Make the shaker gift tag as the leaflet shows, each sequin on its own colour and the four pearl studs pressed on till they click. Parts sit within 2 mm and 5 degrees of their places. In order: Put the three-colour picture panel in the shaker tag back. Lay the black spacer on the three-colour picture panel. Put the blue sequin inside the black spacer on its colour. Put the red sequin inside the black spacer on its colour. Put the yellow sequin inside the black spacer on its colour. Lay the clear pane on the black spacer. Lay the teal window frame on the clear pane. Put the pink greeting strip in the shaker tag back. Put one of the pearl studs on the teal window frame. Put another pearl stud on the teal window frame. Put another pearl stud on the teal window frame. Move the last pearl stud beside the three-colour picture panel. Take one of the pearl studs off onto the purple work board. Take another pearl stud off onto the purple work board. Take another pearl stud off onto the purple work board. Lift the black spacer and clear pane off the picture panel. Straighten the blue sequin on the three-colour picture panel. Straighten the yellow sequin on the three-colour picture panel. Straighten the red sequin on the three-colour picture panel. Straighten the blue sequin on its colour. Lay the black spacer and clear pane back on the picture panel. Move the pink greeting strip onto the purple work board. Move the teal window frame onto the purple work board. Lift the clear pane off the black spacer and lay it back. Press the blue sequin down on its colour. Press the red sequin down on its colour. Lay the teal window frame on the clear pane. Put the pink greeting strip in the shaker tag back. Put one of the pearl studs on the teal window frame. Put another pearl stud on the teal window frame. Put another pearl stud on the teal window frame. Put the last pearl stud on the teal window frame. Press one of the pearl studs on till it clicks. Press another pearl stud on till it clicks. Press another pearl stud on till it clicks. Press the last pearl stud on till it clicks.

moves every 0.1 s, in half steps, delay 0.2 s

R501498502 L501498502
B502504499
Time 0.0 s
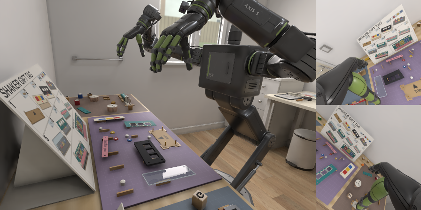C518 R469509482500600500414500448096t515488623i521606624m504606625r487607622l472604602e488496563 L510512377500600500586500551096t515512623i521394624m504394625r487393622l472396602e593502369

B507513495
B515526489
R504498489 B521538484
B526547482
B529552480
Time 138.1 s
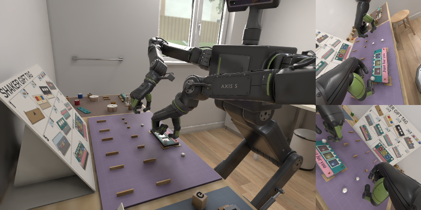C518 R484571441499600500428499431009t517530606i518564607m506544574r490540566l478539559e497499532 L509574393500600499580500440009t518470607i517436608m506457574r490460566l479461560e577509323

hold
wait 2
L503508500500502500500
L503516500
L503518500
L501514501
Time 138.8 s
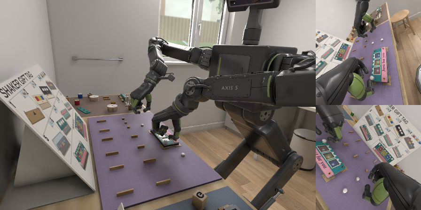C518 R484571441499600500428499431009t517530606i518564607m506544574r490540566l478539559e497499532 L509576393499600499580500440009t518470607i517436608m506457574r490460566l479461560e578510323

L501510501
L500506500
L501502499
hold
L503498500t500495500i501506500
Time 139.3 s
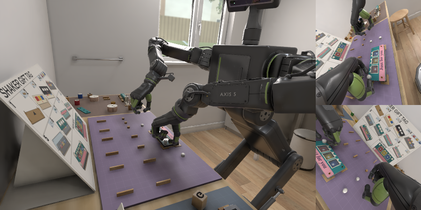C518 R484571441499600500428499431009t517530606i518564607m506544574r490540566l478539559e497499532 L509580393500600499580500440009t518470607i517436608m506457574r490460566l479461560e577512324

hold
Li501506500
Li500501499
hold
Lt500503499i500502499
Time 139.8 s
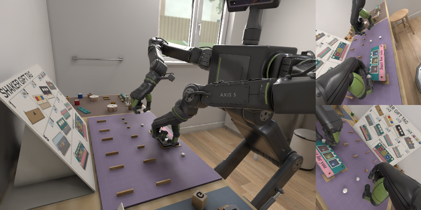C518 R484571441499600500428499431009t517530606i518564607m506544574r490540566l478539559e497499532 L509580393499600499580500440002t518466607i518440609m506457574r490460566l479461560e577512323

Lt500500498i501505498m500500499r500500499l500500499
Lt500497497i501507497m500500497r500500497l501500497
Li501507497m500500497
Lt500496499i501507497m500500497r500500497l501499497
Lm500500497r500500497l501500497
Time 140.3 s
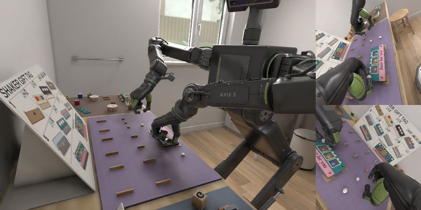C518 R484571441499600500428499431009t517530606i518564607m506544574r490540566l478539559e497499532 L509580393499600499580500440002t518466605i518442608m506457573r490460565l479461558e577512324

L503496500m500500497l500500498
L503494500m500500497r500500497l500500498
L503490500t501496498m500500497r500499497l500500498
L503488500m500500497l500499498
L503484500
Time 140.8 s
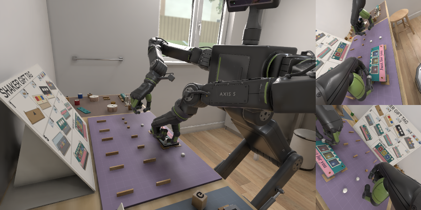C518 R484571441499600500428499431009t517530606i518564607m506544574r490540566l478539559e497499532 L509579393500600499580499440001t517466606i518442608m507456568r490460560l479461554e577512324

L503480497m500499498r500499498l500499499
L503480486
L503482469
L505492438t500495497m500499499r499499499l500499499
L509506416
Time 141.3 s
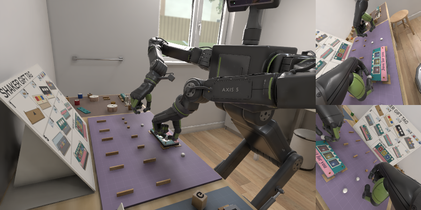C518 R484571441499600500428499431009t517530606i518564607m506544574r490540566l478539559e497499532 L509576392500600499580500440002t518466606i518443608m507456564r490459557l479460552e579510323

L511524426
L507532453
L503526477
L500514494e497502500
L501506501e497498500
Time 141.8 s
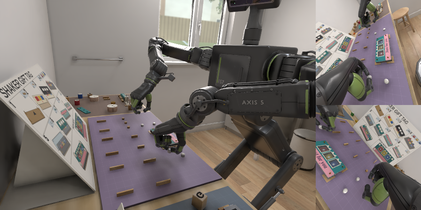C518 R484571441499600500428499431009t517530606i518564607m506544574r490540566l478539559e497499532 L511579375499600499580500440002t518466606i518443608m507455563r490458556l478459551e590512319

Le497500500
hold
hold
hold
hold
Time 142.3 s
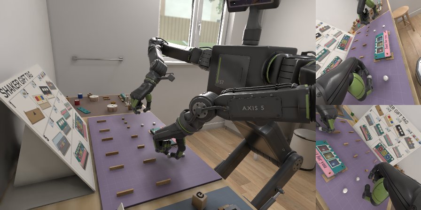C518 R484571441499600500428499431009t517530606i518564607m506544574r490540566l478539559e497499532 L511581374500600499580500440002t518466606i518443608m507455563r490458556l478459551e590513319

L501504501
L501510501
L501510501
L500504500t500496498i501505498r500499500
L501502501t500499499i500502499
L501500501t500501500i500499500r500501500
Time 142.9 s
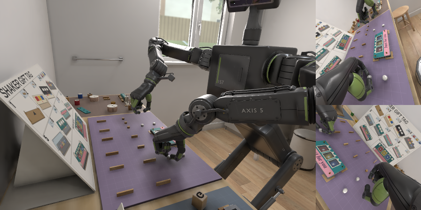C518 R484571441499600500428499431009t517530606i518564607m506544574r490540566l478539559e497499532 L511583374500600499580500440002t518466606i518443608m507455563r490458556l478459551e590513319

Lt500504501i500497500r500501500
Lt500506501i499495500
Lt500503500i499494500m500501502r500500501l500501501
Lm500501505r500502503l501502503
Lm500502507r500501506l501502505
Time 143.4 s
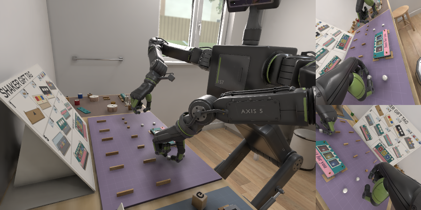C518 R484571441499600500428499431009t517530606i518564607m506544574r490540566l478539559e497499532 L511583374500600499580500440009t518470607i518439608m507455563r490459556l478459551e589514319

Lm500501507r500501504l500500504
L501492501m500500506r500500503l500500502
L501486501r500500502l500500502
L503476500r500500502
L501470501r500500502
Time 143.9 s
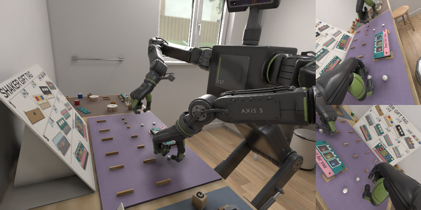C518 R484571441499600500428499431009t517530606i518564607m506544574r490540566l478539559e497499532 L511583374500600499580499440009t518470606i517436608m507457573r490460562l478460556e589513319

L501472507500508500500r500500502l501500502
L500480514500522500500r500500502
L499484524500542500500r500500502
L499486535501560499500
L497488542501572499500e445510519
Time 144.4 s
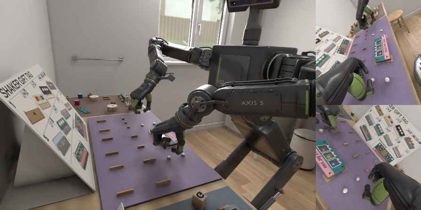C518 R484571441499600500428499431009t517530606i518564607m506544574r490540566l478539559e497499532 L511577376499600499573500431009t518470606i517435608m507456574r490460565l479461559e589512319

L498492545500576500500e435512526
L498496545500576500500e434518530
L498498545500576500500e431516536
L497496542500574500500e425510544
L497494542500574500500
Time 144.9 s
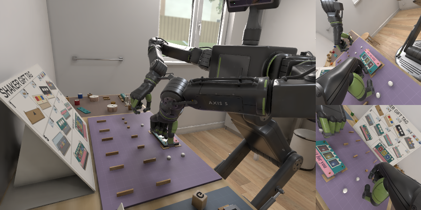C518 R484571441499600500428499431009t517530606i518564607m506544574r490540566l478539559e497499532 L510575387500600499515500401009t518470606i517435608m507456574r490460566l479461559e575515325

L497492542501576501500
L499492544500576500500
L499490544500576500500e428494570
L499488544500574500500
L497488542499572501500
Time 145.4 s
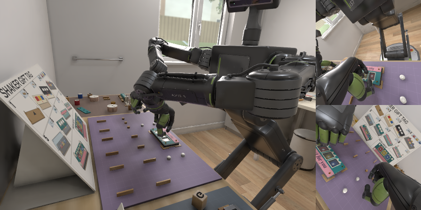C518 R484571441499600500428499431009t517530606i518564607m506544574r490540566l478539559e497499532 L509574399500600500447500415009t518470606i517435608m507456574r490460566l479461559e556518338

L497490540500568503500
L499494527500550500500
L502496516500532500500
L503498506
L501498501500504500500
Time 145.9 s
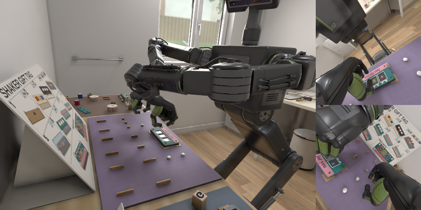C518 R484571442499600500428499431009t517530606i518564607m506544574r490540566l478539559e497499532 L507572409500600500410500457009t518470606i517435608m507456574r490460566l479461559e542517356

hold
L503498500
Le500492500
Lt500503505i500496506m499500505
Lt500514514i498484514m499498520
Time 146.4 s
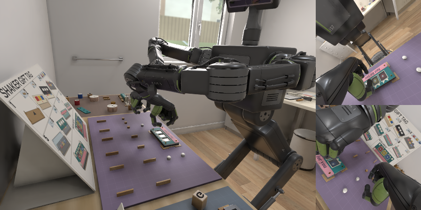C518 R484571441499600500428499431009t517530606i518564607m506544574r490540566l478539559e497499532 L508572410500600500408500461009t518470606i517435608m507456574r490460566l479461559e541517358

Lt500526518i502470516m498477542
Lt500534512i505467509m500445545
Lt499528503i507477501m501445528
Lt497516498m502461508
Li503496499m501483500
